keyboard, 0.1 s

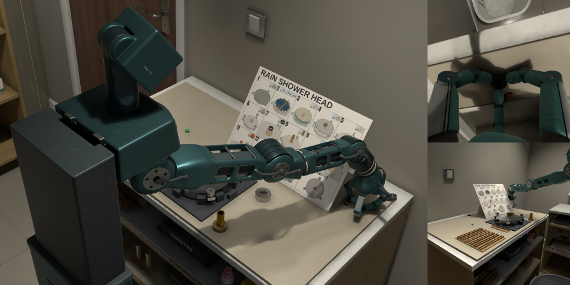R 476 1158 1194, 0 100 0, -100 0 -5, 27, tips 0 -21 137, 19 11 136, -18 11 137. Base. Camera 1171, 2 61 79, 100 -3 0

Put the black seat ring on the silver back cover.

> x8 thumb 0 2 0 index -1 -1 0 middle 2 -1 0
